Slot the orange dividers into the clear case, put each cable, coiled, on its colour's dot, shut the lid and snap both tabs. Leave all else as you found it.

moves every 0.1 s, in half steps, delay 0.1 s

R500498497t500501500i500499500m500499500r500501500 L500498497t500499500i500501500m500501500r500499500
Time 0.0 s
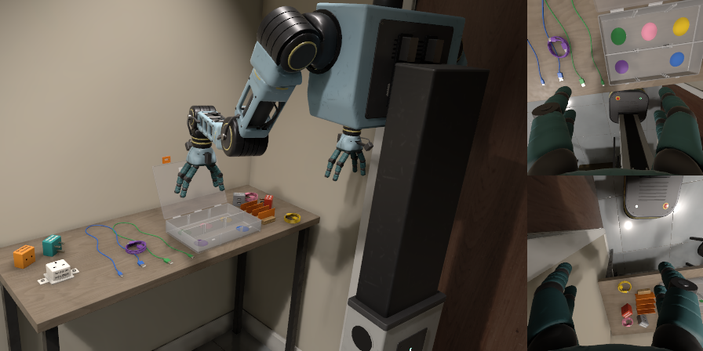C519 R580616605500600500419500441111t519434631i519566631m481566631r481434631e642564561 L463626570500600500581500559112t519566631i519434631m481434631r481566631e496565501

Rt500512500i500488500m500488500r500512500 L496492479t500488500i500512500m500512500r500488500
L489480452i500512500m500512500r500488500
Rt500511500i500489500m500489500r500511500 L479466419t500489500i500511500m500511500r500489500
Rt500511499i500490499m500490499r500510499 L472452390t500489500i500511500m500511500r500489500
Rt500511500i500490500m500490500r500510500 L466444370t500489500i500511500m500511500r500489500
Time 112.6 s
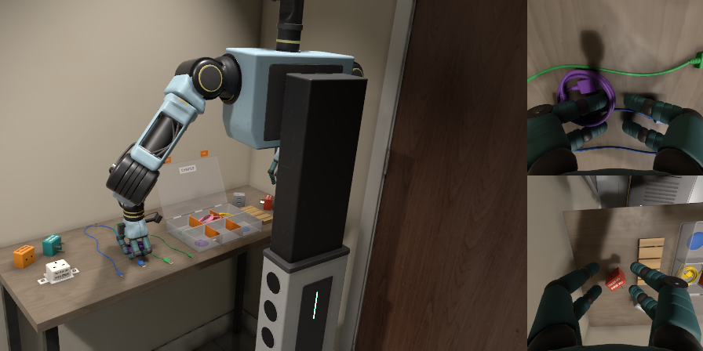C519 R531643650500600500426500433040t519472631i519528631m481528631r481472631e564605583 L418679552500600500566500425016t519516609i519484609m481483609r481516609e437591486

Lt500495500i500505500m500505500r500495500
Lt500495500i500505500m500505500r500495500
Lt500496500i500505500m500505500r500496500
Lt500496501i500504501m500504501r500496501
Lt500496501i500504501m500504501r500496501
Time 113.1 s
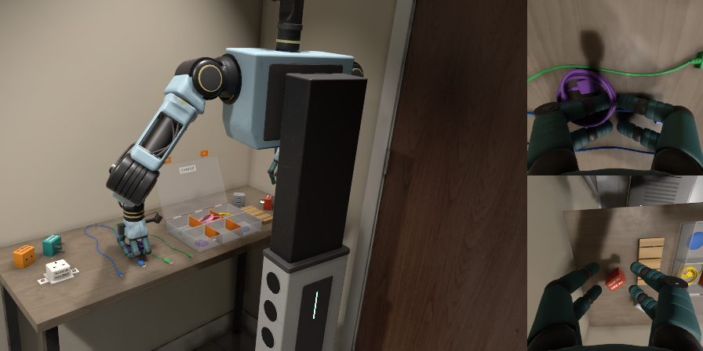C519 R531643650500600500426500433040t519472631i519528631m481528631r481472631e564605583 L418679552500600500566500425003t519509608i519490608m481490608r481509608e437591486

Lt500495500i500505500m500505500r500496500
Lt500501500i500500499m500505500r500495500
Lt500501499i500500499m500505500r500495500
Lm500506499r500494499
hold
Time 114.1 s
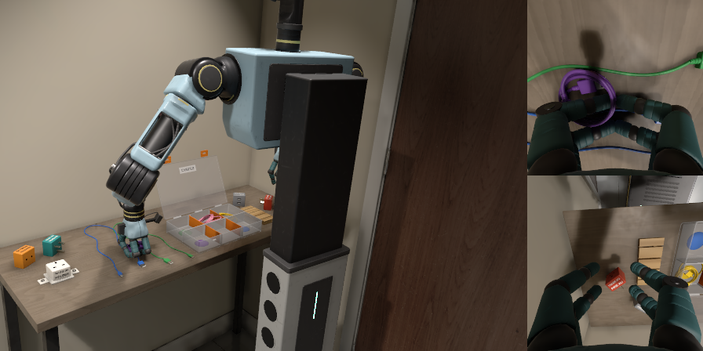C519 R531643650500600500426500433040t519472631i519528631m481528631r481472631e564605583 L418679552499600500566500425000t519508608i519491608m481495609r481505609e437591486

Lt500493495
Li500511492
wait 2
L501498499
L501496499
L501494499
L501492499
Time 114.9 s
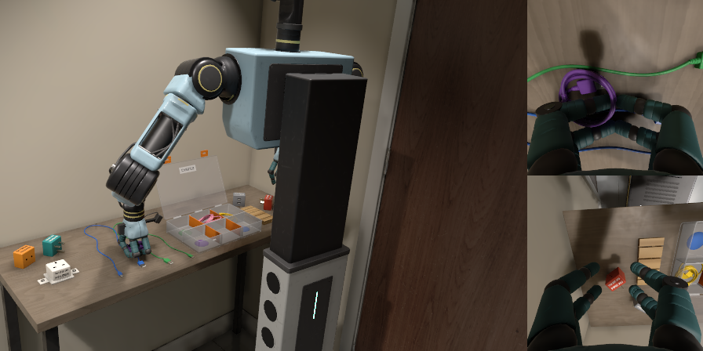C519 R531643650500600500426500433040t519472631i519528631m481528631r481472631e564605583 L418679552500600500566500425000t519508608i519491608m481495609r481505609e437591486

L501492499
L501492499
L501492499
L501492499
L501494499
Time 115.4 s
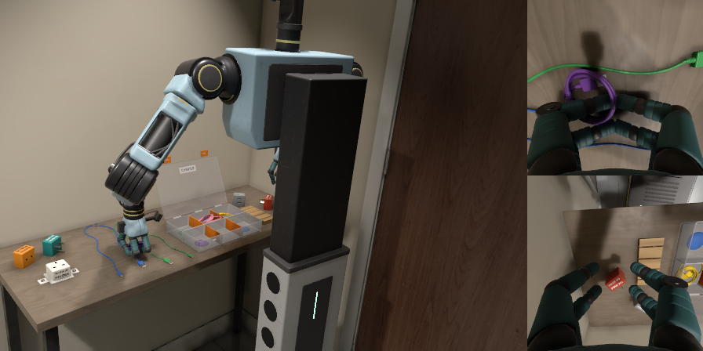C519 R531643650500600500426500433040t519472631i519528631m481528631r481472631e564605583 L418678552500600500566501425000t519508608i519491608m481495609r481505609e437590485

L501494499
L501494499
L501492499
L503492500
L503490500
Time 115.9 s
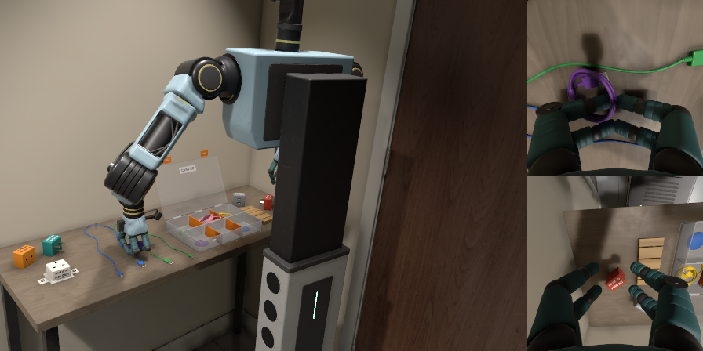C519 R531643650500600500426500433040t519472631i519528631m481528631r481472631e564605583 L418677552500600500566501425000t519508608i519491608m481495609r481505609e436590485

L501488499
L501486499
L501482499
L501476499
L500468500
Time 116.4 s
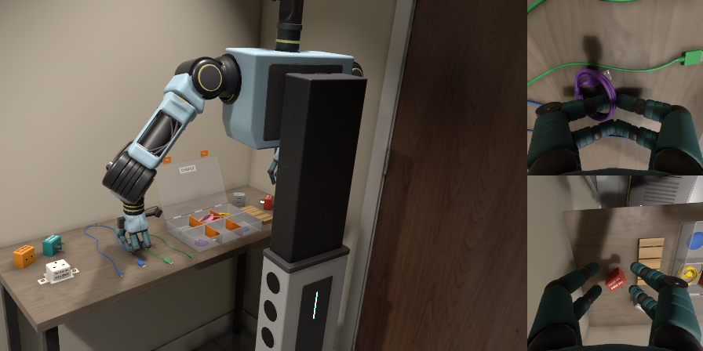C519 R531643650500600500426500433040t519472631i519528631m481528631r481472631e564605583 L418673552500600500566500425000t519508608i519491608m481495609r481505609e435589483

L500460500
L503452500
L503450497
L503462500
hold
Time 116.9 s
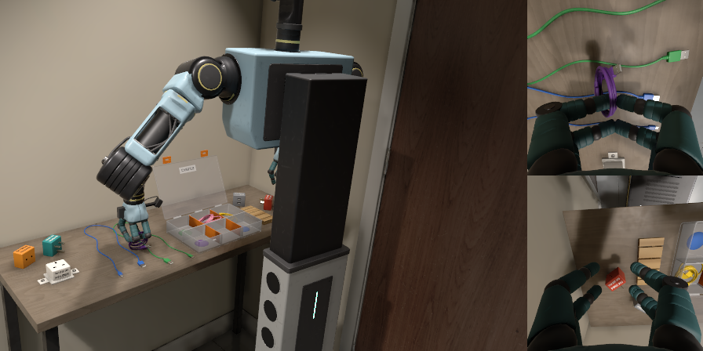C519 R531643650500600500426500433040t519472631i519528631m481528631r481472631e564605583 L418664552499600500566501425000t519508608i519491608m481495609r481505609e433585481

hold
L501498499
hold
hold
hold
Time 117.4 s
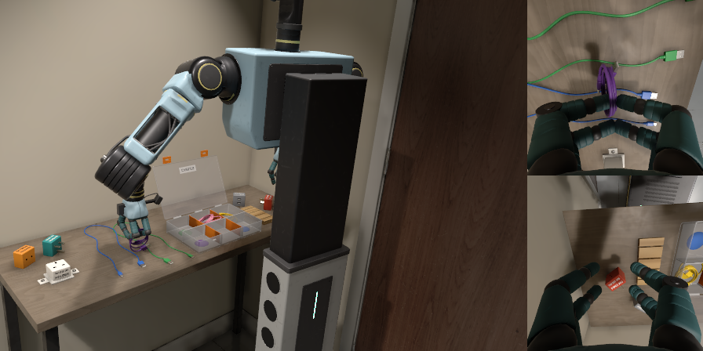C519 R531643650500600500426500433040t519472631i519528631m481528631r481472631e564605583 L418664552500600500566500425000t519508608i519491608m481495609r481505609e433585480

hold
L501470499
L503440500
L504410502
L510396502
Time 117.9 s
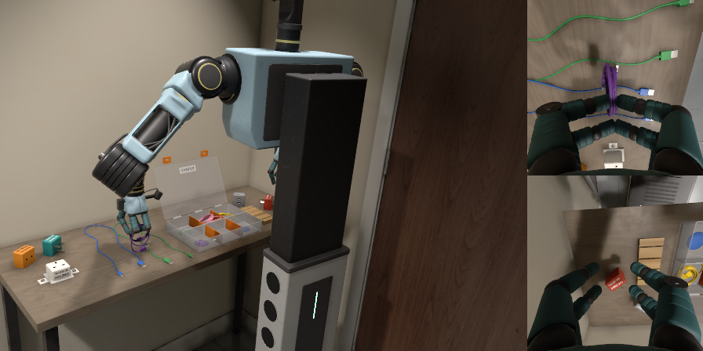C519 R531643650500600500426500433040t519472631i519528631m481528631r481472631e564605583 L418658552499600500566501425000t519508608i519491608m481495609r481505609e432584479

L526392511
L547396522499498499500
L573410536499496499500
L595428546
L609448552500496500500
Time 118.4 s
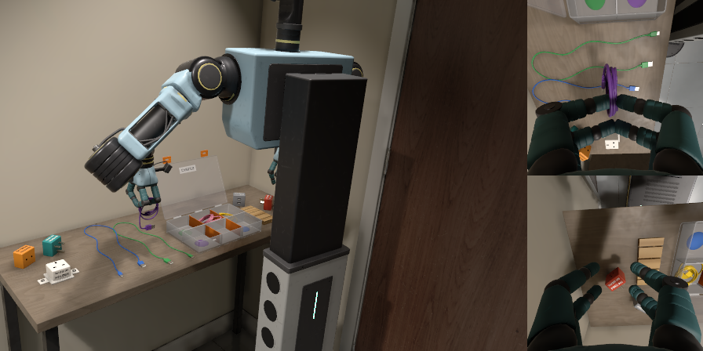C519 R531643650500600500426500433040t519472631i519528631m481528631r481472631e564605583 L428636557500600500567500426000t519508608i519491608m481495609r481505609e429582481

L612464555500496500500
L608478554500494500500
L602490550
L600500547501496499500
L595508546501496499500
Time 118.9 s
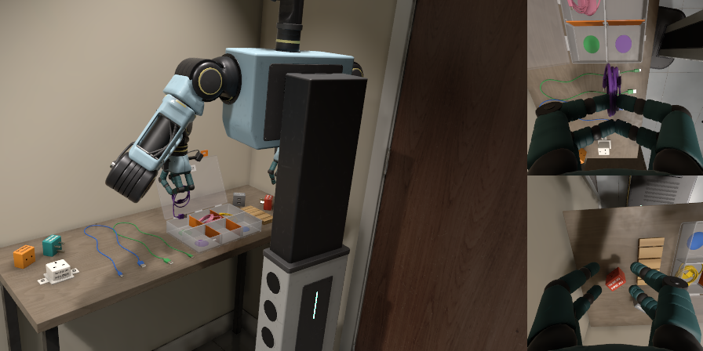C519 R531643650500600500426500433040t519472631i519528631m481528631r481472631e564605583 L450632568499600500569500428000t519508608i519491608m481495609r481505609e436594495

L586510541
L573510533
L549506521501498499500
L525502510
hold
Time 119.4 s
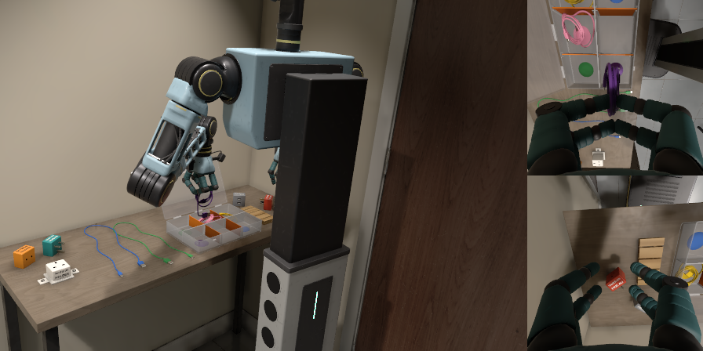C519 R531643650500600500426500433040t519472631i519528631m481528631r481472631e564605583 L464634575499600500571500429000t519508608i519491608m481495609r481505609e443600504

hold
hold
hold
hold
L500502497
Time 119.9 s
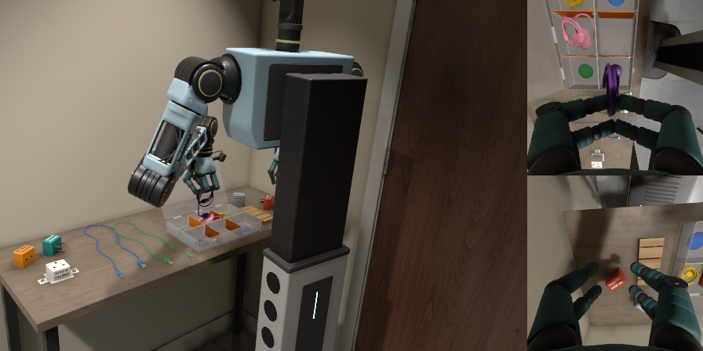C519 R531643650500600500426500433040t519472631i519528631m481528631r481472631e564605583 L464634575500600501571500429000t519508608i519491608m481495609r481505609e443600504

hold
hold
hold
hold
L497528497
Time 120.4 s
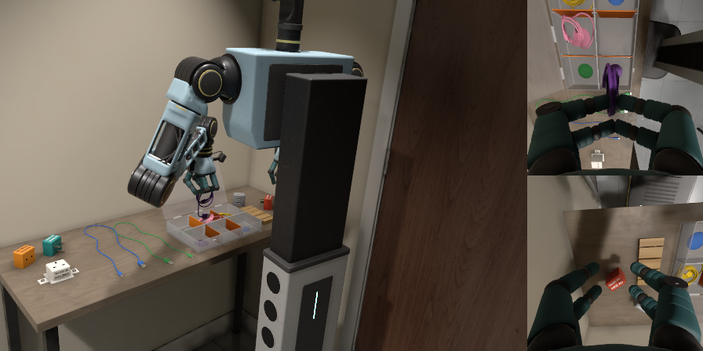C519 R531643650500600500426500433040t519472631i519528631m481528631r481472631e564605583 L464634575500600501571500429000t519508608i519491608m481495609r481505609e443600504

L496556496499500501500
L494576497
L493576498
L493572501
L491568505
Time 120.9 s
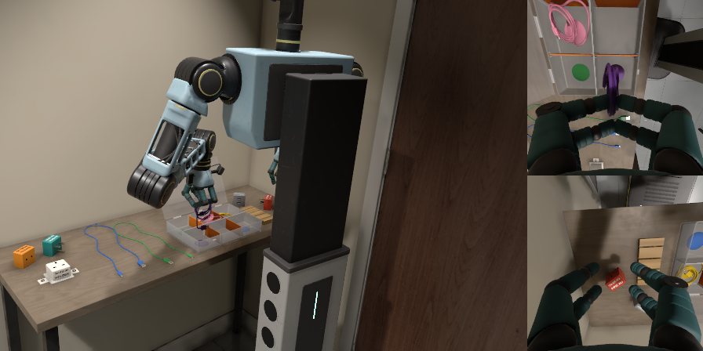C519 R531643650500600500426500433040t519472631i519528631m481528631r481472631e564605583 L462646575499600499571500429000t519508608i519491608m481495609r481505609e443600502

L493564507
L494562505
L497558503
L501556499
L510548491
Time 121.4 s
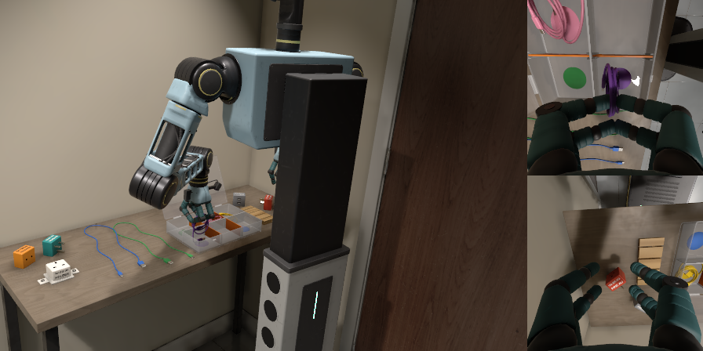C519 R531643650500600500426500433040t519472631i519528631m481528631r481472631e564605583 L461660576499600499571500429000t519508608i519491608m481495609r481505609e445600502

L519542480
L525534474
L525530472m500511491r500489491
L519520480t500498497i500506495m500505494r500495494
L511510488t500506500i500496499m500494499r500506499
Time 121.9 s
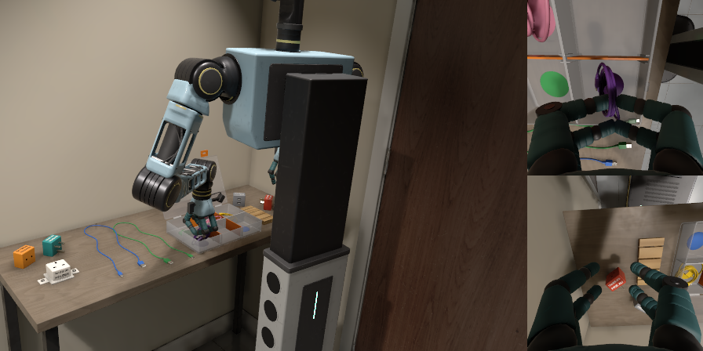C519 R531643650500600500426500433040t519472631i519528631m481528631r481472631e564605583 L465668572499600500571500429000t519508608i519491608m481495609r481505609e447600499

Lt500511501i500489501m500486500r500514500
Lt500512502i500488502m500486501r500514501
Lt500508501
Lt500503500
hold
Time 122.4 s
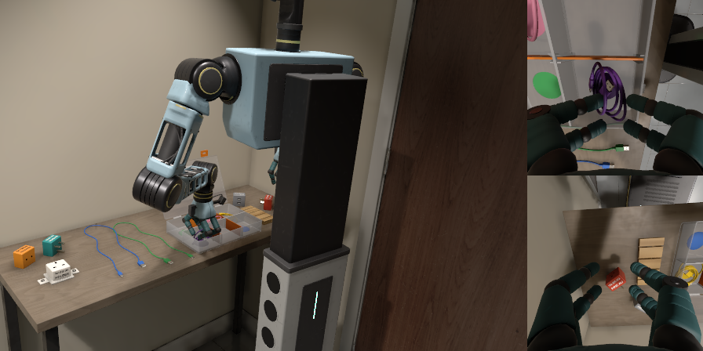C519 R531643650500600500426500433040t519472631i519528631m481528631r481472631e564605583 L466669571499600500571500429024t519521609i519480609m481481609r481519609e448600498

hold
hold
hold
hold
hold
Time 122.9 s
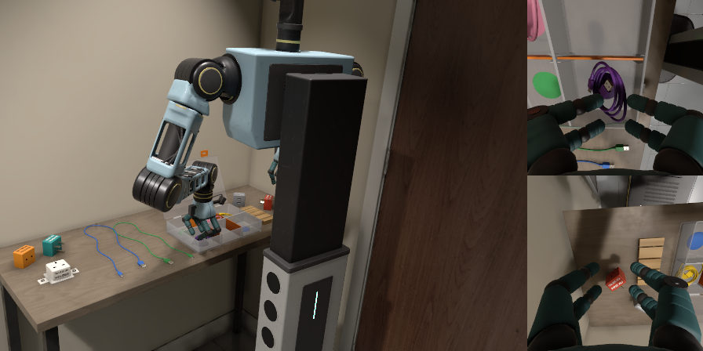C519 R531643650500600500426500433040t519472631i519528631m481528631r481472631e564605583 L466669571499600500571500429025t519520609i519480609m481480609r481520609e448600498

hold
hold
L507492493
L512484486
L518480478
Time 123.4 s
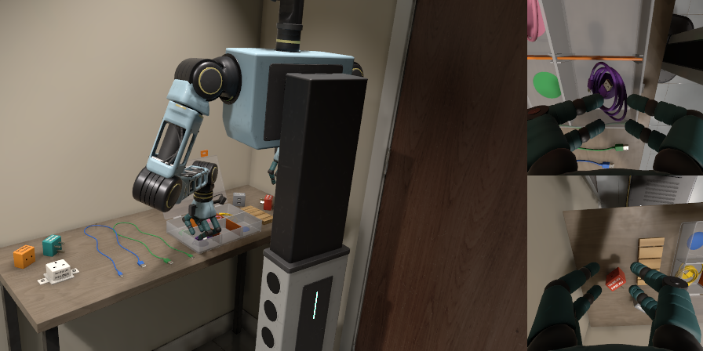C519 R531643650500600500426500433040t519472631i519528631m481528631r481472631e564605583 L466668571499600500571500429025t519520609i519480609m481480609r481520609e448600498

R501498499 L520476477
L508460482
L495442488e481490491
L486432494
L486436496
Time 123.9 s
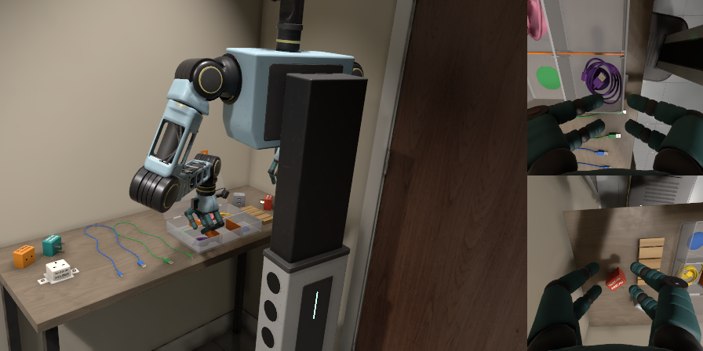C519 R531643650500600500426500433040t519472631i519528631m481528631r481472631e564605584 L467659567499600500571501429025t519520609i519480609m481480609r481520609e446598494

L490456498
hold
hold
hold
hold
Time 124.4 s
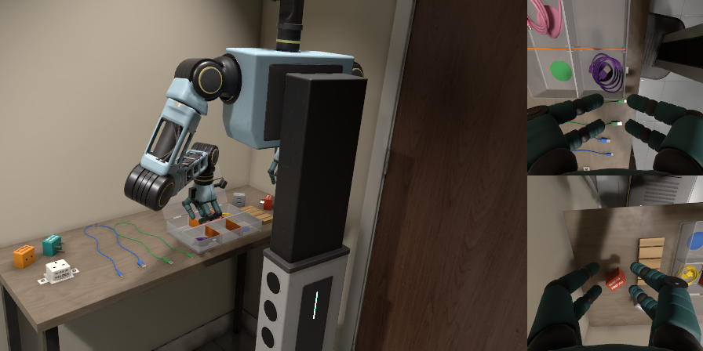C519 R531643650500600500426500433040t519472631i519528631m481528631r481472631e564605584 L466653567499600500571500429025t519520609i519480609m481480609r481520609e444598494

L489502491500510500500i500501500m500501500r500499500
L476504479500522500500t500498499i500504498m500504498r500496498
L456508467500540500500t500499500i500501500m500501500r500499500
L443512455499552499500
L429514445500564500500
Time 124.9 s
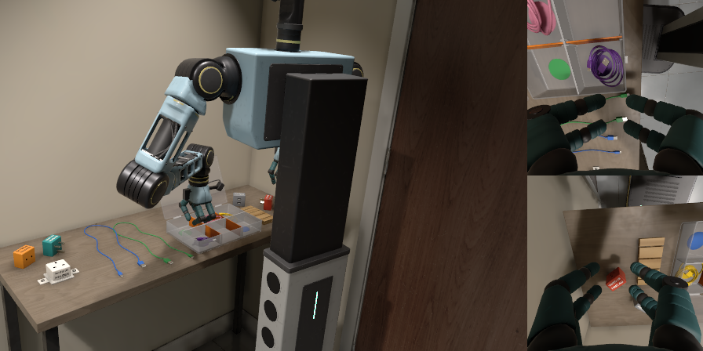C519 R531643650500600500426500433040t519472631i519528631m481528631r481472631e564605584 L460654563499600500556500417022t519519609i519481609m481482609r481518609e438594490

L421516439500572500500
L415516436500578500500
L413516433499578499500
L413516433499578499500
L413518433500578500500
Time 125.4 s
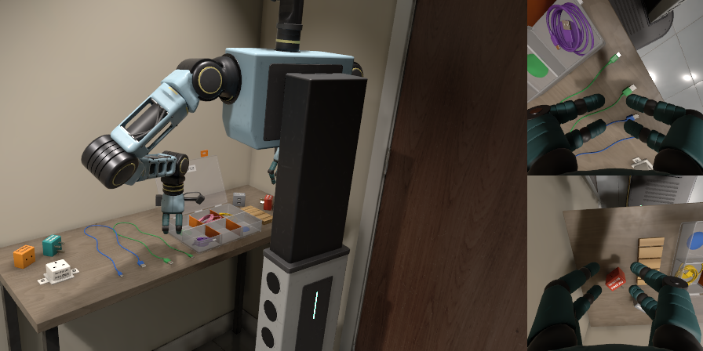C519 R531643650500600500426500433040t519472631i519528631m481528631r481472631e564605584 L444658552500600500511500401022t519519609i519481609m481481609r481519609e425580483

L414518435500580500500
L414516435500580500500
L414516435500580500500
L415516436500578500500
L422514441500572500500
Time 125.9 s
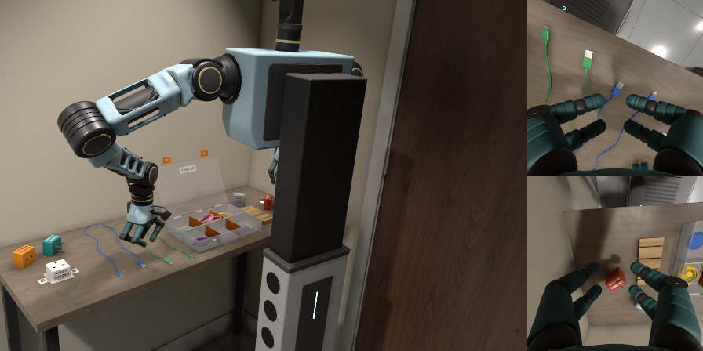C519 R531643650500600500426500433040t519472631i519528631m481528631r481472631e564605584 L424662537500600500450500413022t519519609i519481609m481481609r481519609e415559478

L429512448500564500500
L447510459500550500500
L462506470500538500500
L478502482
L490500492499510501500
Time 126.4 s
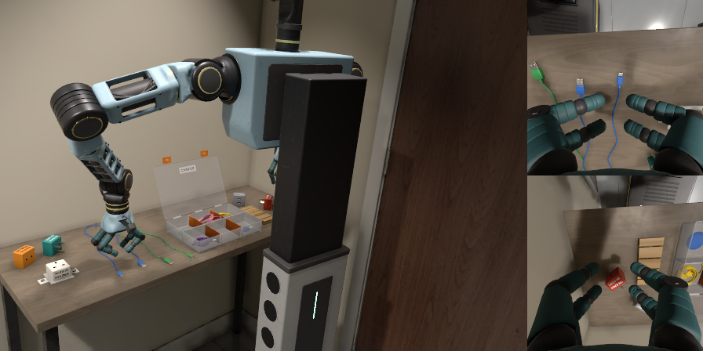C519 R531643650500600500426500433040t519472631i519528631m481528631r481472631e564605583 L413664529501600500423501436022t519519609i519481609m481481609r481519609e413552477

hold
hold
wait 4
L504498499
hold
hold
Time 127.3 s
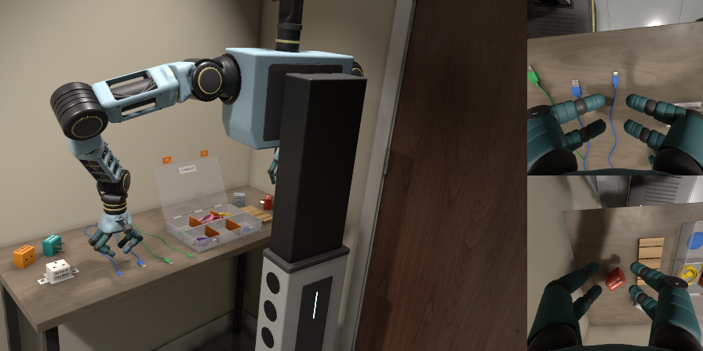C519 R531643650500600500426500433040t519472631i519528631m481528631r481472631e564605584 L412664528500600499423500437022t519519609i519481609m481481609r481519609e413553477

hold
L502526496501494501500
L500554494501490501500
L500568494501488501500
L499564496501490501500
L500552497
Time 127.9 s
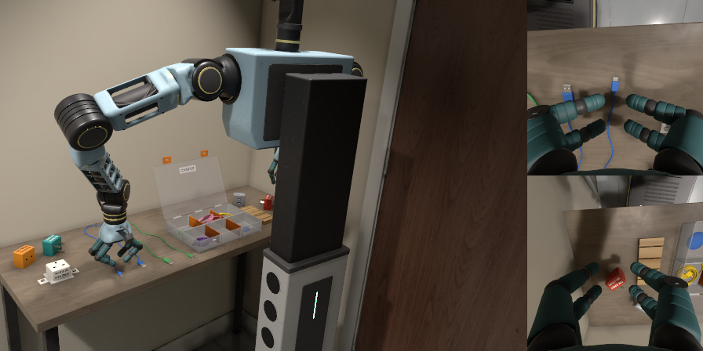C519 R531643650500600500426500433040t519472631i519528631m481528631r481472631e564605584 L412674528500600500426500432022t519519609i519481609m481481609r481519609e415561478

L501542499t500495500i500505500m500505500r500495500
L503526500
Lt500495500i500505500m500505500r500495500
Lt500495500i500505500m500505500r500495500
L501500499t500495500i500505500m500505500r500495500
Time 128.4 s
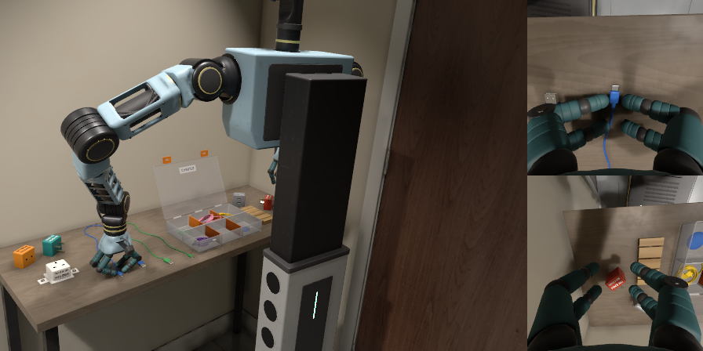C519 R531643650500600500426500433040t519472631i519528631m481528631r481472631e564605584 L412679528500600500427500432011t519513609i519486609m481486609r481514609e417566479

Lt500495500i500505500m500505500r500495500
Lt500501500i500500501m500505500r500495500
Lt500501500i500499500m500505500r500495500
Lm500505500r500495500
Lm500505500r500495500
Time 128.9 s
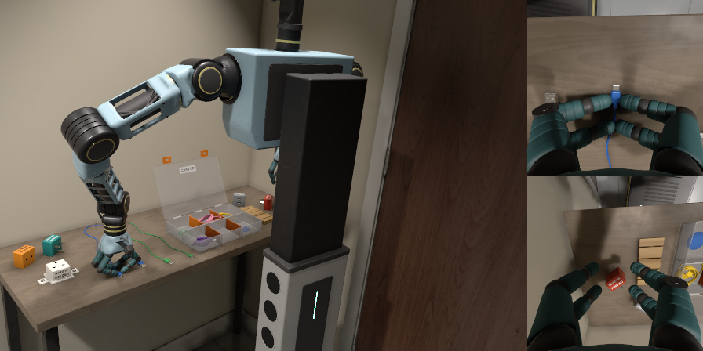C519 R531643650500600500426500433040t519472631i519528631m481528631r481472631e564605584 L412679528500600500427500432008t519512609i519488609m481493609r481507609e417566479

Lm500505500r500495500
Lm500506499r500494499
Lm500506499r500494499
Lt500497498i500504498m500505496r500495496
Lt500495497i500507496m500508493r500492493
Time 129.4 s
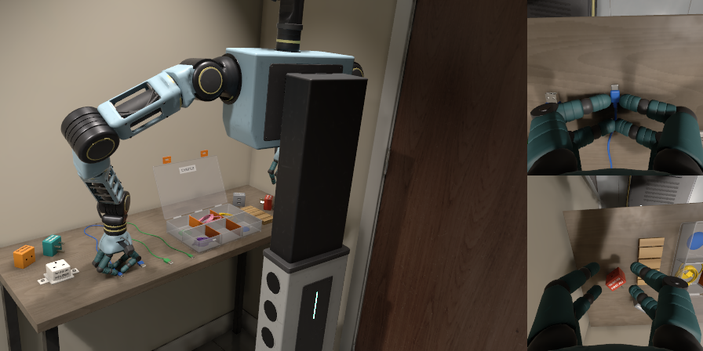C519 R531643650500600500426500433040t519472631i519528631m481528631r481472631e564605584 L412679528499600501427500432008t519512609i519488609m481494611r481506611e417565479

Lt500495500i500505500m500506498r500494498
Lt500500501i500501500m500504497r500496497
Lt500499500i500502499m500507495r500493495
Lt500498499i500504498m500508494r500492494
Lm500509493r500491493
L501504501500498500500i500505498
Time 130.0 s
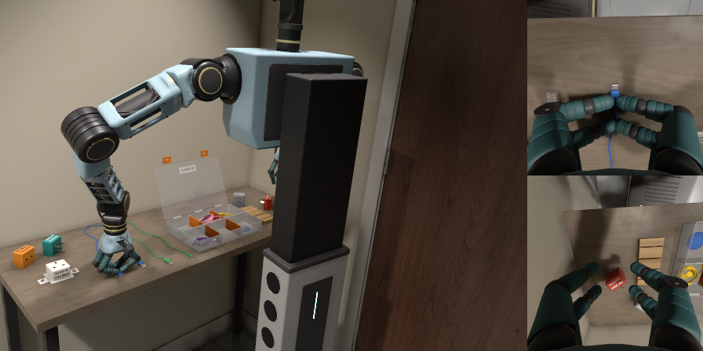C519 R531643650500600500426500433040t519472631i519528631m481528631r481472631e564605584 L412679528500600500427500432002t519509607i519491607m481494611r481506611e417565479

L497504511500488500500m500510492r500490492
L490504525501474499500t500497499i500506497r500489492
L484504539503456500500t500496498i500507496m500511491r500489491
L479504546501442501500
L484504539501428501500i500508495m500512490r500488490
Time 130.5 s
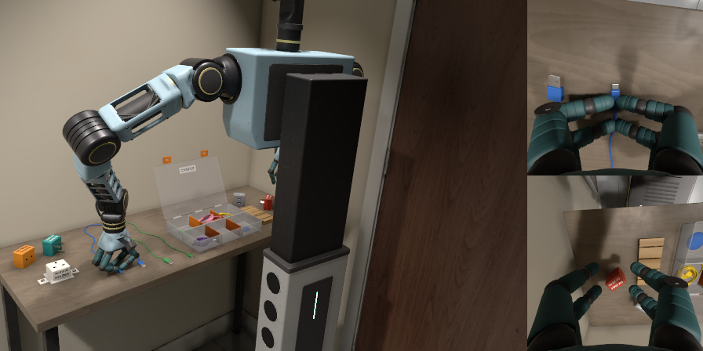C519 R531643650500600500426500433040t519472631i519528631m481528631r481472631e564605584 L410679531500600500439500421002t519509607i519491607m481494611r481506611e417567480

L490504522500414500500
L497504508500396500500
L500504503500380500500
L501504501501366501500
L501504501501358501500
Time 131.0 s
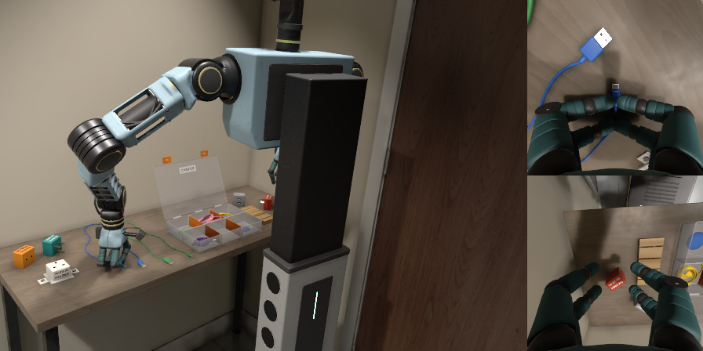C519 R531643650500600500426500433040t519472631i519528631m481528631r481472631e564605584 L408679535501600500503500400002t519509607i519491607m481494611r481505611e420572480

L501504501501354501500
L501504501500352500500
L501504501500352500500
L500504500499352501500
L500504500499352501500
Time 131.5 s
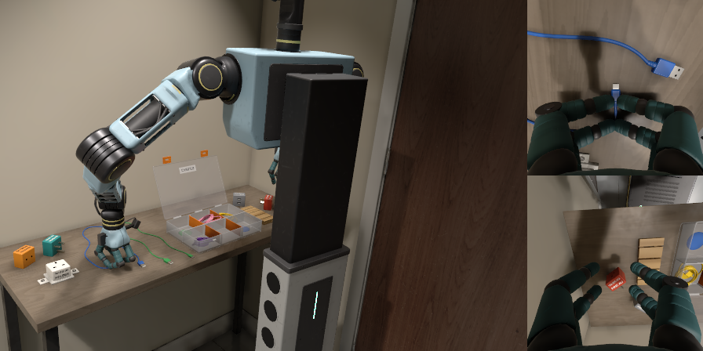C519 R531643650500600500426500433040t519472631i519528631m481528631r481472631e564605584 L409679535501600501588500452002t519509607i519492607m481494611r481505611e425576478

L499504499499350501500
L499504499500350500500
L500504497500350500500
L500504497499352499500e555540501
L500504497499352499500
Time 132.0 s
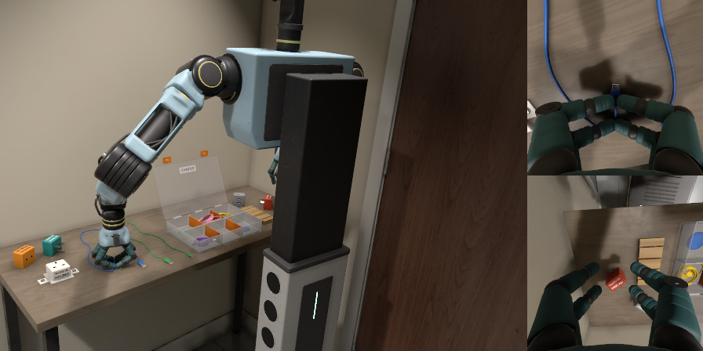C519 R532643650500600500426500433040t519472631i519528631m481528631r481472631e564605584 L409679536500600501579499562002t519509608i519492607m481494611r481505611e437584476

L500504497499352499500
L502504496497352500500
L502504496497354500500
L500504497499356499500e600558547
L500504497500368500500e618564574
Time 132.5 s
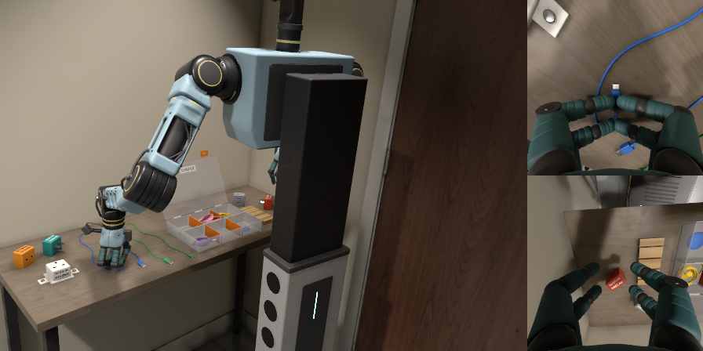C519 R531643650500600500426500433040t519472631i519528631m481528631r481472631e564605584 L408679536500600501486499599002t519509608i519492607m481494611r481505611e452594480

L502504496499380499500e627562598
L505504493499398499500e608548605
L506504495499416499500e586534601
L506504495497436500500e561520585
L504504496497454500500e542512570
